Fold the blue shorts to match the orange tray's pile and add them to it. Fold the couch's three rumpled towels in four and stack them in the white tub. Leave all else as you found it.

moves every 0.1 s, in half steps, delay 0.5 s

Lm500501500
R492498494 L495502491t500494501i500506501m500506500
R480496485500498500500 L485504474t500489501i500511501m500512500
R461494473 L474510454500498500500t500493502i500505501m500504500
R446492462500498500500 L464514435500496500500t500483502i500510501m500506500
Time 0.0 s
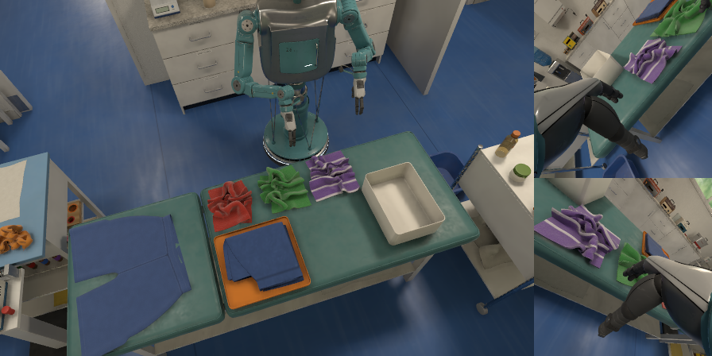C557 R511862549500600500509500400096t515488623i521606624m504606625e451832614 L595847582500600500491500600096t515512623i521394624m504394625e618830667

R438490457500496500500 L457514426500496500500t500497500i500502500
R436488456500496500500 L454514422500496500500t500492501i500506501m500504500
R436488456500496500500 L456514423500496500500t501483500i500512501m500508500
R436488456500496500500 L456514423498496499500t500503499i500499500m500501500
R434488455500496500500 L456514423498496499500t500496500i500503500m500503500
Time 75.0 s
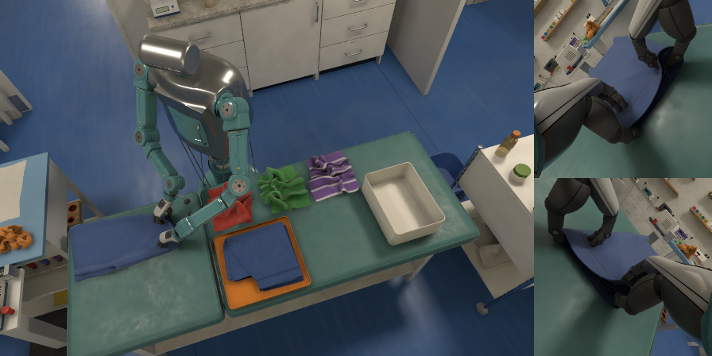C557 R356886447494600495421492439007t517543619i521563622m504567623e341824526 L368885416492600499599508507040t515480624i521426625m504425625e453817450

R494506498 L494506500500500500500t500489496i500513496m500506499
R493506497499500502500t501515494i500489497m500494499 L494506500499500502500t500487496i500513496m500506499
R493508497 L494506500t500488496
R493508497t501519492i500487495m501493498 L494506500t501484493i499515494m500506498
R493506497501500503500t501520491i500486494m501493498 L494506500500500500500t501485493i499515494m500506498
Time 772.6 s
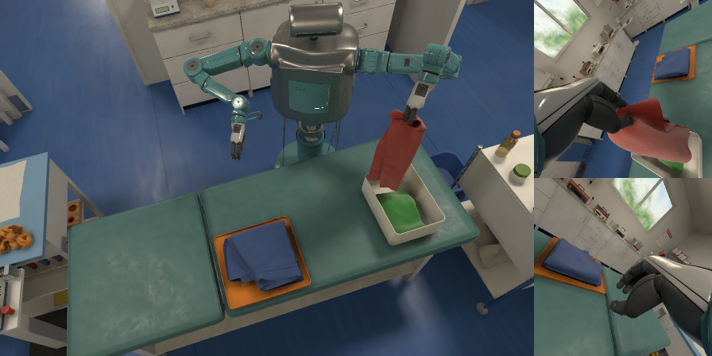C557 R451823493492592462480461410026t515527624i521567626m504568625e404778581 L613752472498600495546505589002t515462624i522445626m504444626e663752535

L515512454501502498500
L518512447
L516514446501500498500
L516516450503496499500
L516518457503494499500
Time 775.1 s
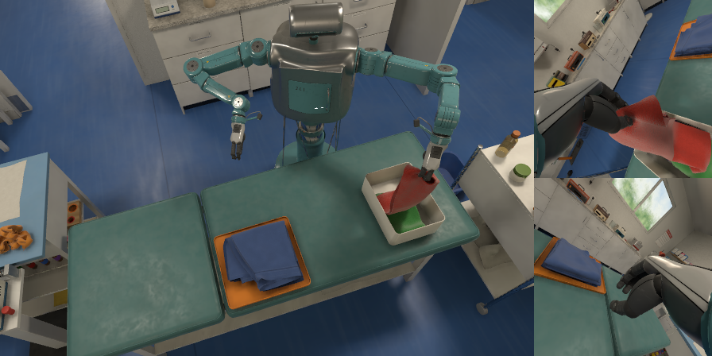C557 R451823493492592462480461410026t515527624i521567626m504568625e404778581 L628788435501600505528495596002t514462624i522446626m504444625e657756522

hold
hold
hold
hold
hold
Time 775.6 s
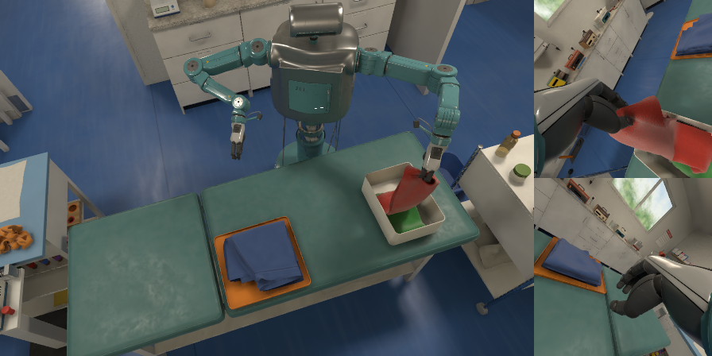C557 R451823493492592462480461410026t515527624i521567626m504568625e404778581 L628788435501600505527495596002t514462624i522446626m504444625e657756522

hold
L502506494500494500500
L508514486500490500500
L511524479500484500500
L512532472500480500500
L512538472500478500500
L513538475500478500500
L511538479500478500500
L510540482500478500500
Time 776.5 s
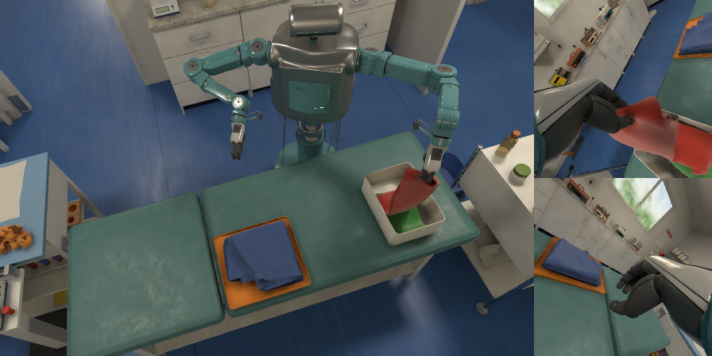C557 R451823493492592462480461410026t515527624i521567626m504568625e404778581 L629790433501600505522495597002t514462624i522446626m504444625e656756521

L508544486498478499500
L506544490498478499500
L506546492498476499500
L505546493496476498500e496502494
L502544496496480498500e498502499
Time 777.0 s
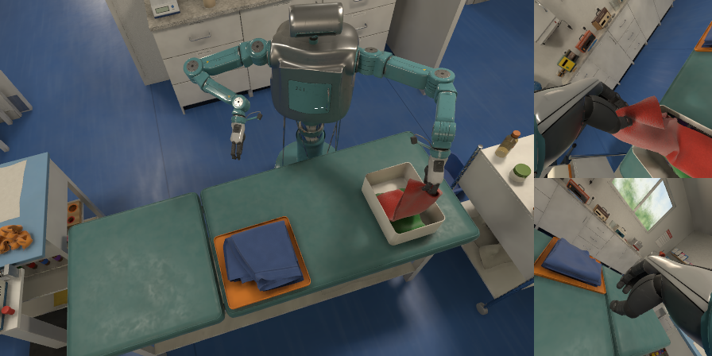C557 R451823493492592462480461410026t515527624i521567626m504568625e404778581 L632800427499600505503495600002t513462624i522446625m504444626e653758517

L499540502494484500500
L497542512492488499500
L495538522488492497500t507468485
L493532527490494498500
L493526527493496497500
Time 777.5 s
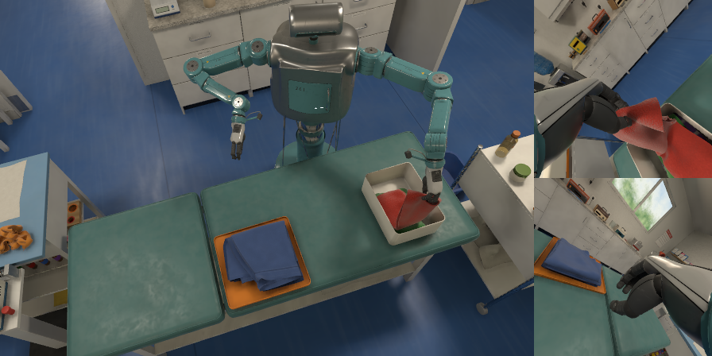C557 R451823493492592462480461410026t515527624i521567626m504568625e404778581 L633812424499600503482497598002t512462624i522446625m504443626e652760516

L493520523494498498500m501513494
L493514517496498500500
L496508509
L498502504
hold
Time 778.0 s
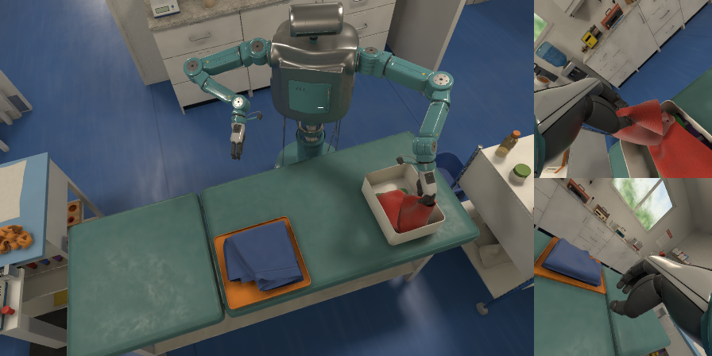C557 R451823493492592462480461410026t515527624i521567626m504568625e404778581 L632821428501600496473504596002t512461624i522446625m504443626e656763520

hold
hold
hold
hold
L499500502498500499500
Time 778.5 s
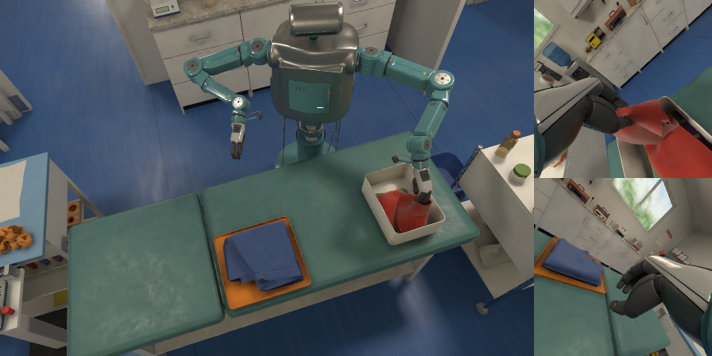C557 R451823493492592462480461410026t515527624i521567626m504568625e404778581 L631824431501600493472507596002t512461624i522446625m505442626e658764522

L499504508497500497500
L495510517497500497500
L491516527493500497500
L490520535490500498500
L488524538490502498500
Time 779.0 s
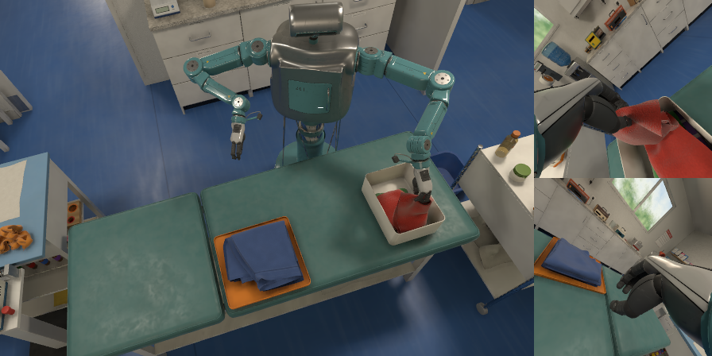C557 R451823493492592462480461410026t515527624i521567626m504568625e404778581 L631824431501600493472507596002t512461624i522446625m505442626e658764523

L489526537491502496500
L487526536491500496500
L488526534491500496500
L491530533490500498500
L491530533492500499500
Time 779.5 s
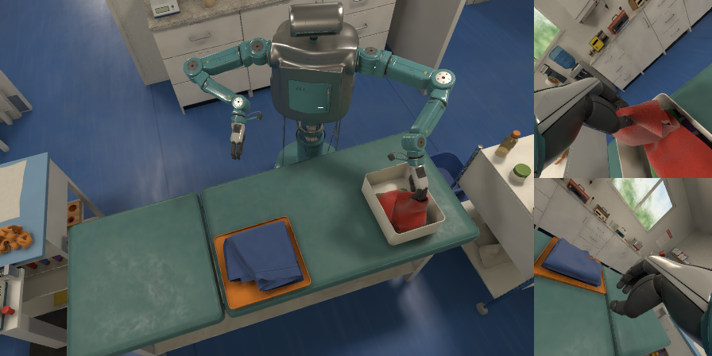C557 R451823493492592462480461410026t515527624i521567626m504568625e404778581 L630827436504599487472513595002t512461624i522446625m505442627e660766526

L491532533493500497500
L489534530493500497500
L490536528492500499500
L491534527492500499500
L492536525494500498500
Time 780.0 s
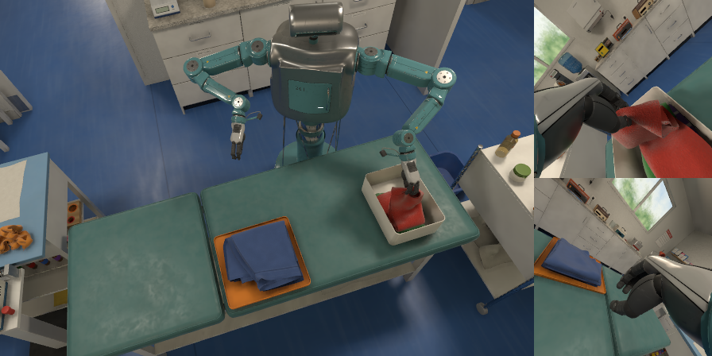C557 R451823493492592462480461410026t515527624i521567626m504568625e404778581 L627835446507597478473523593002t512461624i522446626m505442627e663769532

L493536523494500498500
L492534518494502498500
L496530516494500498500
L497524512
L497516507498500499500
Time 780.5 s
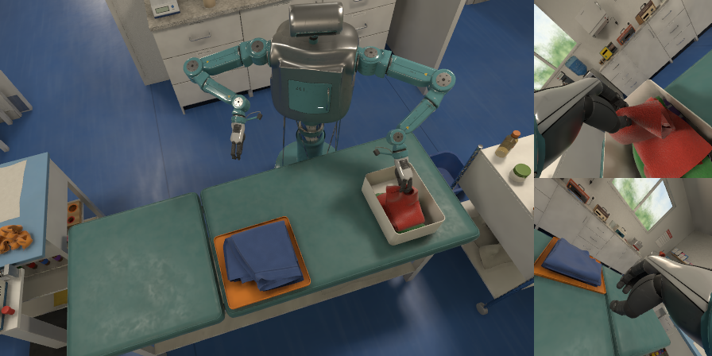C557 R451823493492592462480461410026t515527624i521567626m504568625e404778581 L624844454509595471473530592001t512460624i522446626m505442627e663772533

L498508504
hold
hold
hold
L500490494
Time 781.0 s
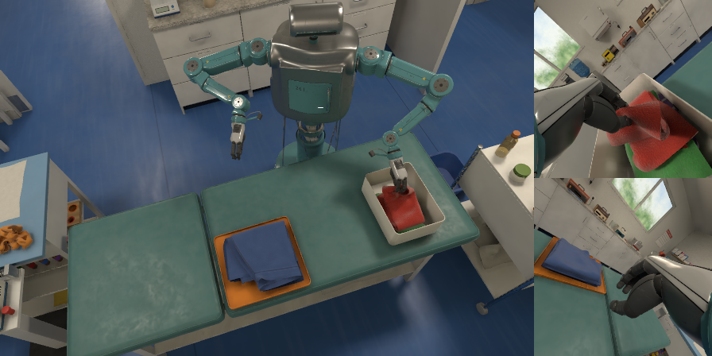C557 R451823493492592462480461410026t515527624i521567626m504568625e404778581 L623851458510594468474534590001t512460624i522446626m505442627e662774531

L503478488501500503500
L505466483505500504500
L507458479506500502500
L506456474506500502500
L507456473507500503500
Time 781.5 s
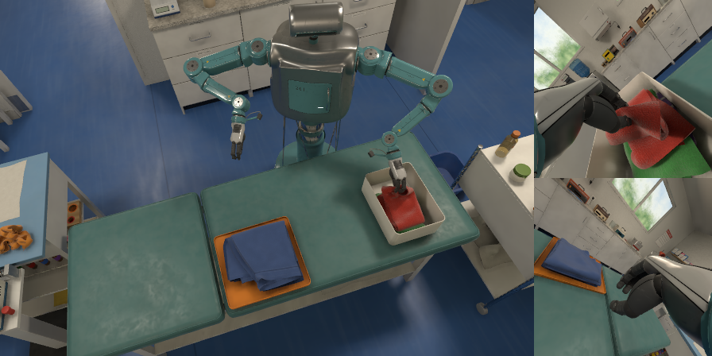C557 R451823493492592462480461410026t515527624i521567626m504568625e404778581 L623851458510594467474534590001t512460624i522446626m505442627e662775531

L507454473507502503500
L507456473506502502500
L508456471508500501500
L509456469508500501500
L509456469510500502500e496482488
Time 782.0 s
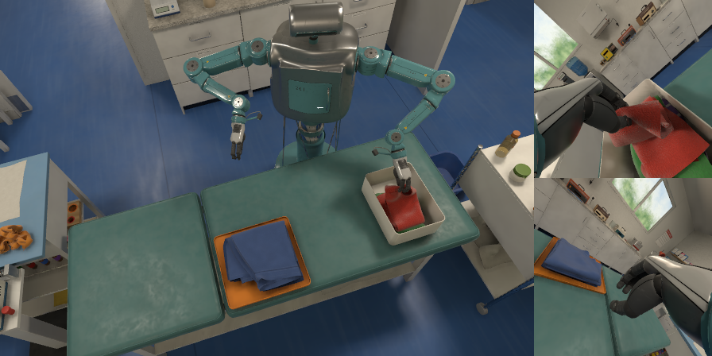C557 R451823493492592462480461410026t515527624i521567626m504568625e404778581 L624842453508595471473530592001t512460624i522446626m505442627e663772533

L509454469509500504500
L509452467509500504500
L509456467510500502500
L509460467510500502500
L510466465512500503500
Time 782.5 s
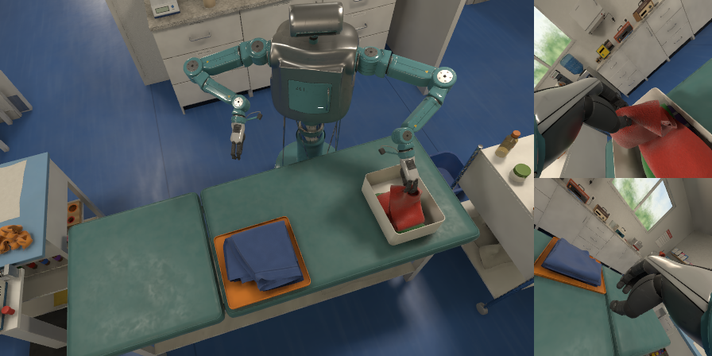C557 R451823493492592462480461410026t515527624i521567626m504568625e404778581 L626830445506598480473521594001t512461624i522446626m505442627e663768532

L511472459512500503500
L512476455512500503500
L513480447511500505500
L515484443511500505500
L511494457510500502500
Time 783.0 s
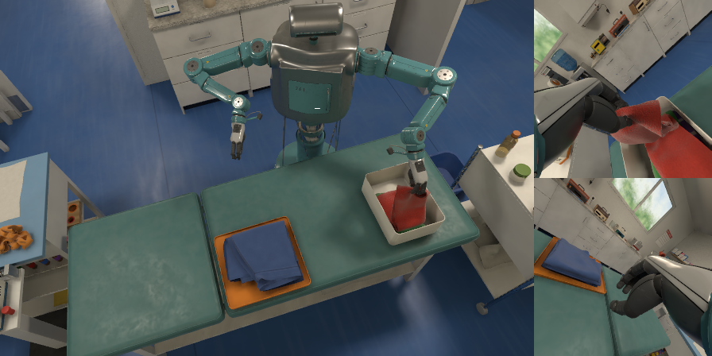C557 R451823493492592462480461410026t515527624i521567626m504568625e404778581 L629820437503599488473512595001t512461624i522446625m505442627e661765528

L506502476
L500516496498498499500
L498532506494498498500i497521490e506504507
L495542513493500497500e511508511
L492544518494500500500e514512514
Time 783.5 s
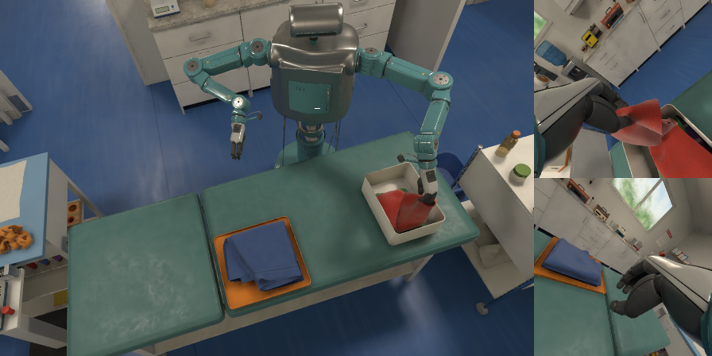C557 R451823493492592462480461410026t515527624i521567626m504568625e404778581 L632815424499600500473500596001t512461624i522447625m505442627e652762516

L494538519496500500500e512512514
L495530517496500498500
L496516509
L498508504
hold
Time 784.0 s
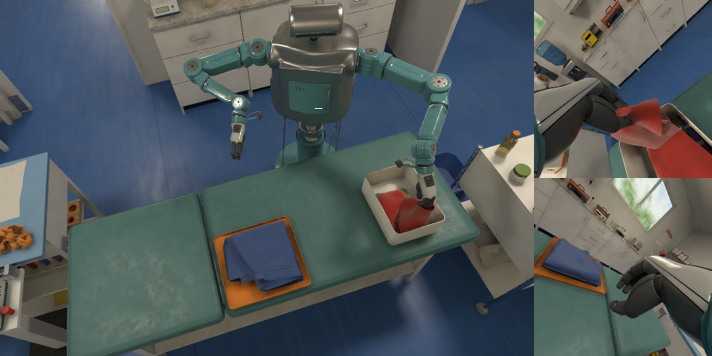C557 R451823493492592462480461410026t515527624i521567626m504568625e404778581 L631822425501600496472504596001t512461624i522447625m505442627e653764517

hold
hold
hold
hold
hold
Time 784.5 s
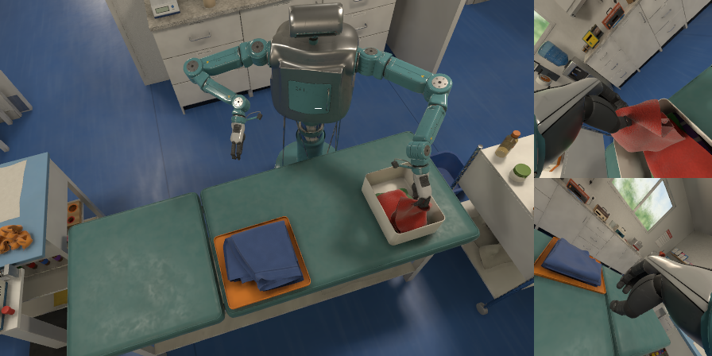C557 R451823493492592462480461410026t515527624i521567626m504568625e404778581 L630827427501600495472506596001t512461624i522447625m505442627e655765518

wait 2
L498508506
L496516514496500498500
L495526522494500498500
L492532529492500499500
L489538530490500498500
L489536530490500498500m500514493
L489536532491500496500
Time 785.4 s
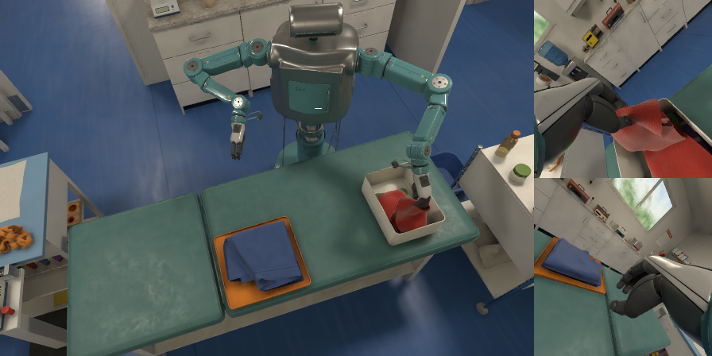C557 R451823493492592462480461410026t515527624i521567626m504568625e404778581 L630828428501600494472506596001t512461624i522447625m505442627e655765519

L491536533491500496500
L489536532490500498500
L489536532490500498500
L491536533490500498500
L490534535490500498500
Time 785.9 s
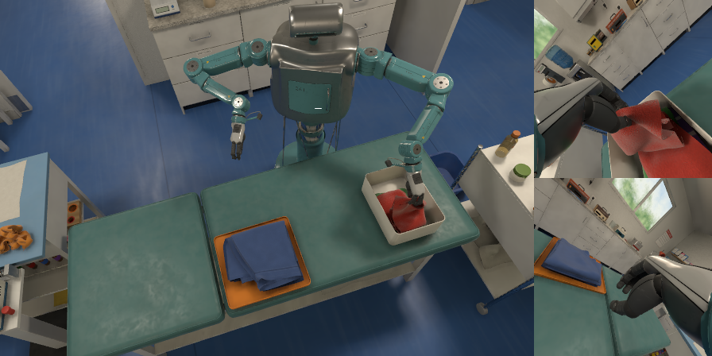C557 R451823493492592462480461410026t515527624i521567626m504568625e404778581 L628836435504599486473514595001t512461624i522447626m505442627e659769524

L488534534488500497500
L488534534489500495500
L488532534491500496500
L490530535490500498500
L489528532490500498500
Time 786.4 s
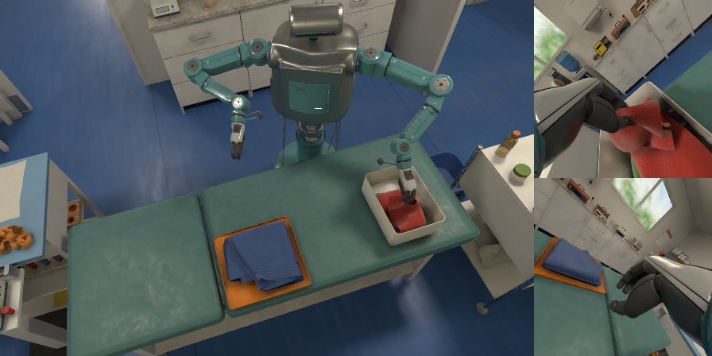C557 R451823493492592462480461410026t515527624i521567626m504568625e404778581 L625846444506597477473524593001t512461624i521446626m505442627e660773527

L491524527493502497500e495510496
L493518521494502498500e494504493
L496512516e497504497
Li498522489
L499502502
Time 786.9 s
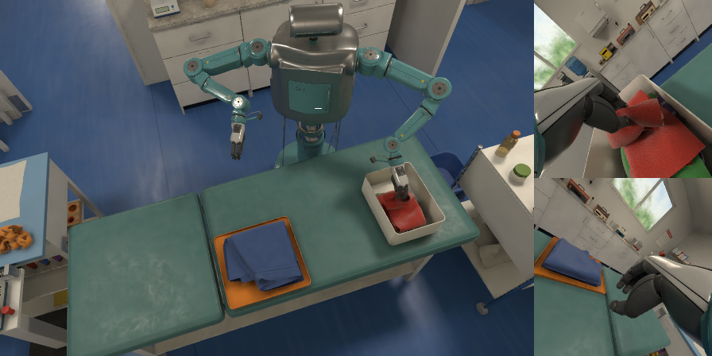C557 R451823493492592462480461410026t515527624i521567626m504568625e404778581 L623854452509594468473533591001t512460624i521446626m505442627e660777528

hold
hold
L499506502500498500500
L500512506
L499514508502500501500
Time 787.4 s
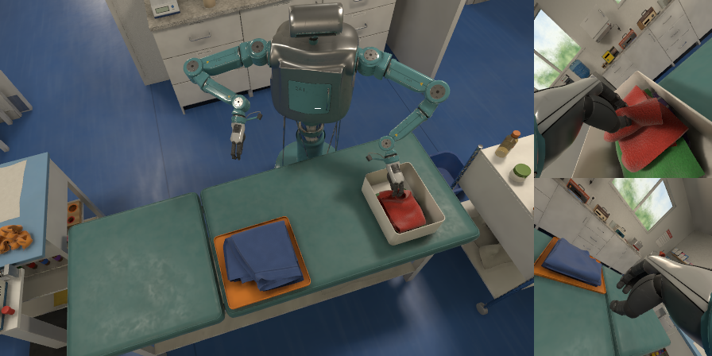C557 R451823493492592462480461410026t515527624i521567626m504568625e404778581 L621857456510593465475537590001t512460624i521446626m505442627e660778527

L499512508504500502500
L497508507t506477490i499516492m500511494
L498502506t505491497i500506497m500505497
L498500506t504506500i500494499m500497498
L499500508498500499500t504503501i500498500m500501499
L497500507t504508501i500492500m500496499
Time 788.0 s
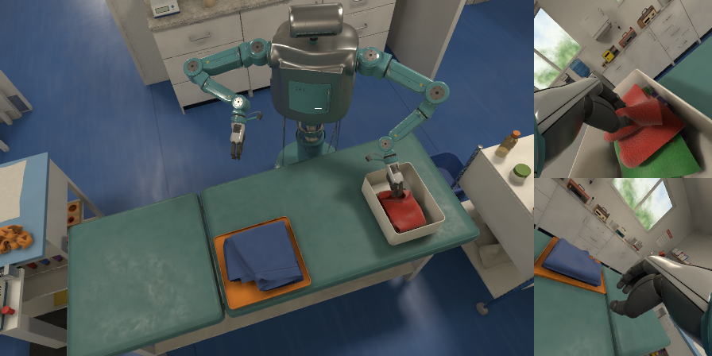C557 R451823493492592462480461410026t515527624i521567626m504568625e404778581 L621860458510593466474535590001t511460624i521446626m505442627e659779526

L497500507t503505500i500495500m500498499
L498500506t502509500i500492500m500493499
L500500506t500502500i500499500m500498500
L499500508502500501500t499505500i500495500m500494501
L498500510504500502500t499501500i500498500m500497501
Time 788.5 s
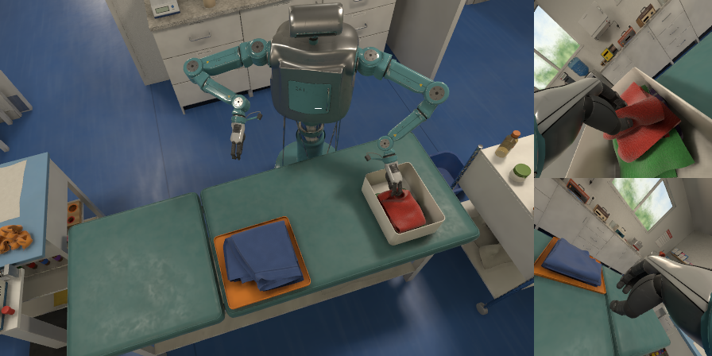C557 R451823493492592462480461410026t515527624i521567626m504568625e404778581 L620860459510594466474535590009t514465624i521442625m504441626e659779527

L497498507504500500500t499505500i500494500m500494500
L497498507504500500500t499501500i500498500m500499500
L497498507t500505500i500495500m500495500
L498500510502500501500t500502500i500499500m500499500
L498500510504500502500t500505500i500495500m500495500
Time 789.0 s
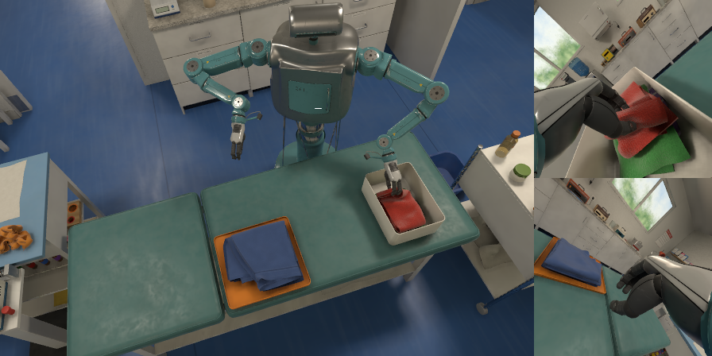C557 R451823493492592462480461410026t515527624i521567626m504568625e404778581 L620860461509594467474535590024t516473625i521434625m504434625e660779527

L498500510t500502500i500499500m500499500
L497498512504500502500t500505500i500496500m500495500
L496498514504500502500t500502500i500499500m500499500
L494498515504500502500t500504500i500496500m500496500
L494498515504500502500t500501500i500498500m500499500
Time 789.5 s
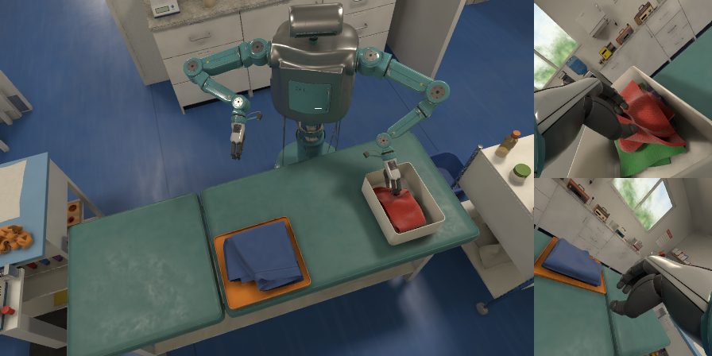C557 R451823493492592462480461410026t515527624i521567626m504568625e404778581 L619860464509595469474532591033t515477625i521429625m504429625e660778528

L496498516504500502500t500503500i500497500m500497500
L496498514506500500500
L497496512508500501500
L496494509507500503500
L496492509507500503500
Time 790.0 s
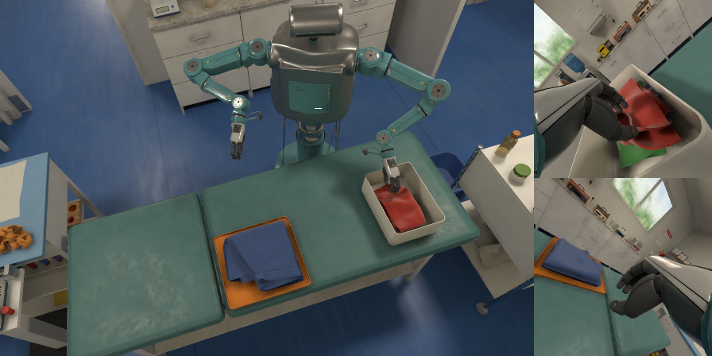C557 R451823493492592462480461410026t515527624i521567626m504568625e404778581 L618860467508596473473528592043t515482625i521424625m504424626e661778530

L497492507507500503500
L499488502506500500500
L501484498
L502482496502500501500
L502482496502500501500
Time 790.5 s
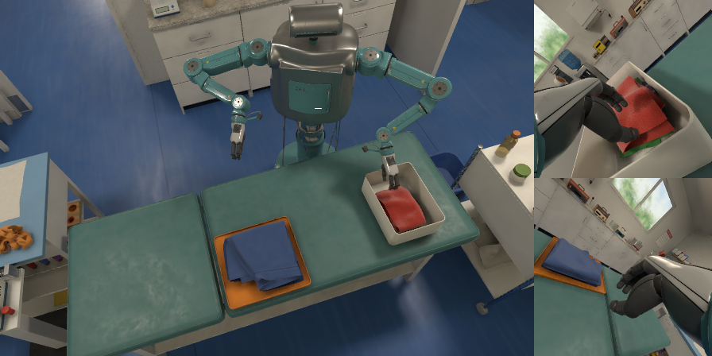C557 R451823493492592462480461410026t515527624i521567626m504568625e404778581 L617859471506597478473523594047t515484625i521422625m504422626e662776531

L502480496502500501500
L502482496502500501500
L502482496502500501500
L502482496502500501500
L502480496502500501500
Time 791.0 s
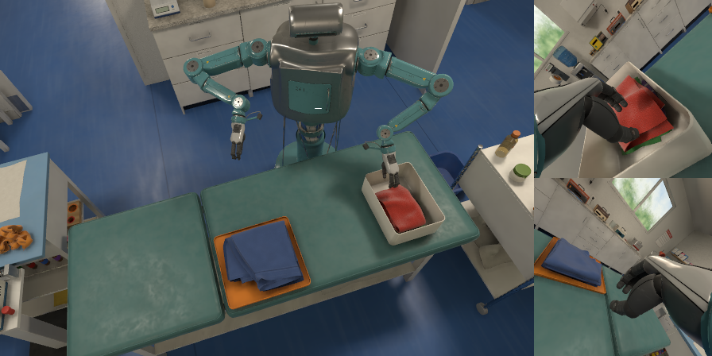C557 R451823493492592462480461410026t515527624i521567626m504568625e404778581 L617855471505598482472519594047t515484625i521422625m504422626e664775533

L502482496
hold
hold
hold
L502500490t500494500i500505500m500505500
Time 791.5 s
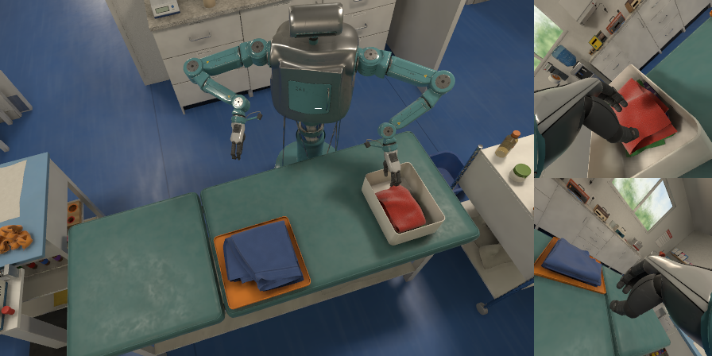C557 R451823493492592462480461410026t515527624i521567626m504568625e404778581 L617850470505599484472517595047t515484625i521422625m504422626e665773535

L506500481
L509500469502500501500t500494500i500505500m500505500
L512500462t500495500i500505500m500506500
L513502460t500495500i500505500m500506500
L512502462t500495500i500505500m500506500
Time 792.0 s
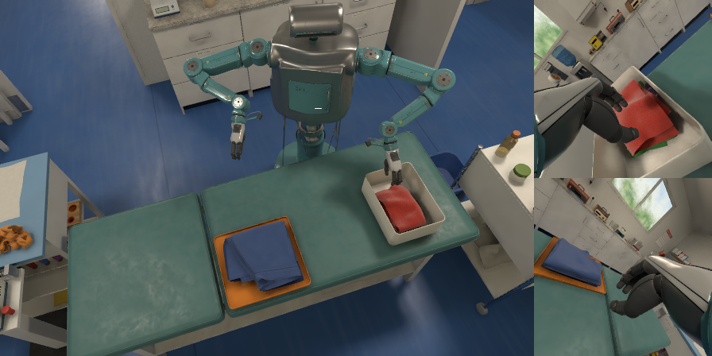C557 R451823493492592462480461410026t515527624i521567626m504568625e404778581 L618848470504599484472516595047t515484625i521422625m504422626e665773536

L512502462t500495500i500505500m500506500e491494481
L511504463502500501500t500495500i500505500m500506500
L510506465t500495500i500505500m500506500
L509508467t500495500i500505500m500506500
L509510467t500494500i500505500m500506500
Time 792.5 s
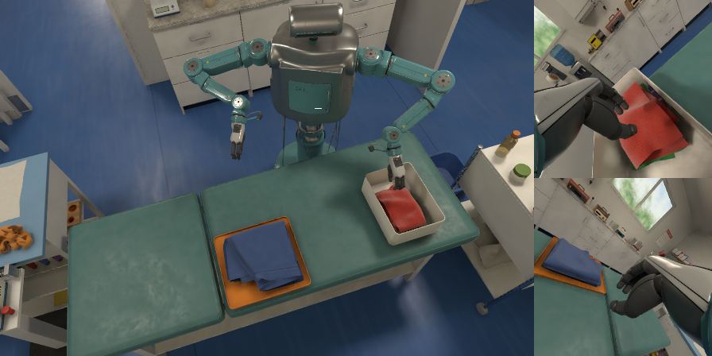C557 R451823493492592462480461410026t515527624i521567626m504568625e404778581 L620849461504599485472515595029t515476625i521431625m504432626e663773532

L511516470t500494500i500506500
L510522472t500496499i500503499m500502499
L507528473t501489496i499507497m500504498
L507532473t500499500i500501500m500500499
L508534475m500499501
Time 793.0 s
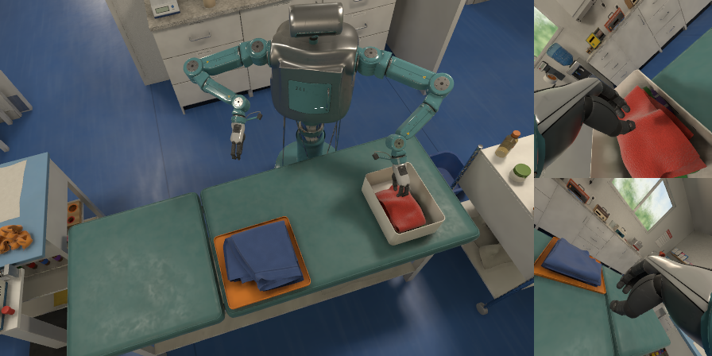C557 R451823493492592462480461410026t515527624i521567626m504568625e404778581 L623850451504599486472514595014t515468625i521438626m504441626e660772527

L507532477m500498501
L506528481
L504522486
L501516492
L502508496
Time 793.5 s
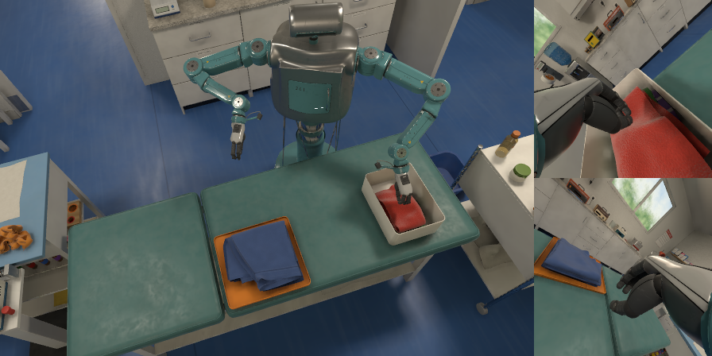C557 R451823493492592462480461410026t515527624i521567626m504568625e404778581 L625857444504599486472514595000t516460623i521445625m504445624e656775522

hold
hold
L500504500
L500510500
L501514498
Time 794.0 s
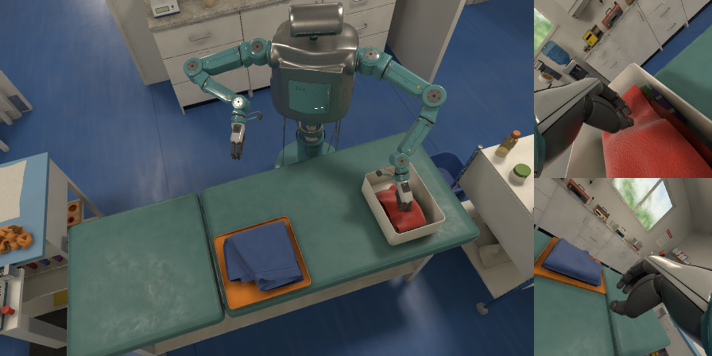C557 R451823493492592462480461410026t515527624i521567626m504568625e404778581 L626863440504599486472514595004t515463625i521443625m504443625e654778519

L501516498498502499500
L502516496
L502514494
L504512491
L503510488
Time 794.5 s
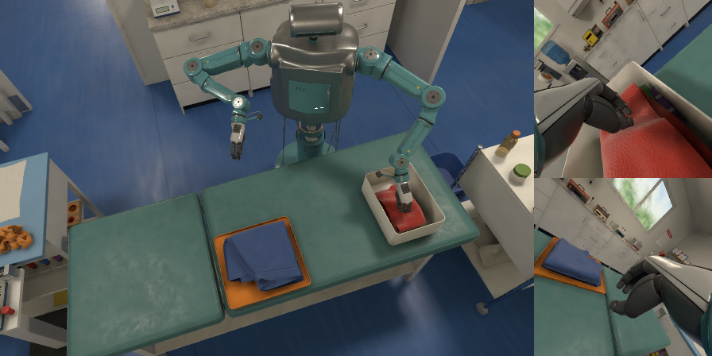C557 R451823493492592462480461410026t515527624i521567626m504568625e404778581 L626865440504599486472514595004t515463625i521443625m504443625e653779519

L504508486
L504506484e488498486
L504502484
L504500484
L504502484t500499499
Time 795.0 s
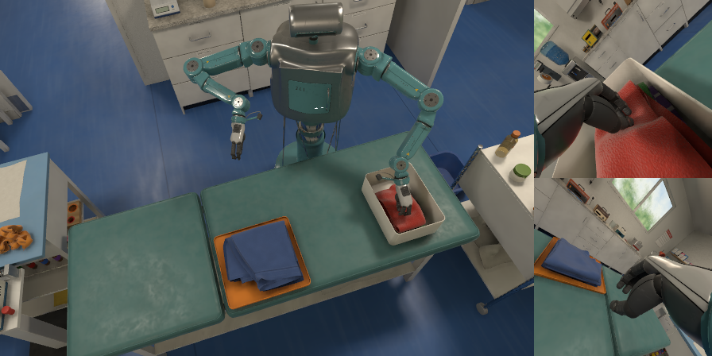C557 R451823493492592462480461410026t515527624i521567626m504568625e404778581 L627868438504599485473515595005t515463625i521443625m504443625e652781517

L505500483
L505500483
L504500484
L504500484
L505500483
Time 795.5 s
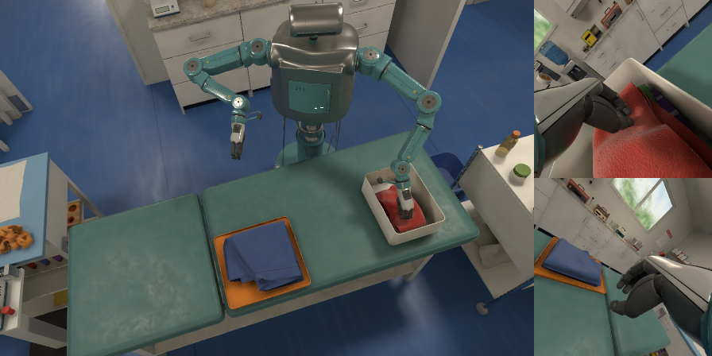C557 R451823493492592462480461410026t515527624i521567626m504568625e404778581 L628869434504599485473515595004t515463625i521443625m504444625e649781514

L504500484
L504502486
L504500491t500500501
L503500493
hold
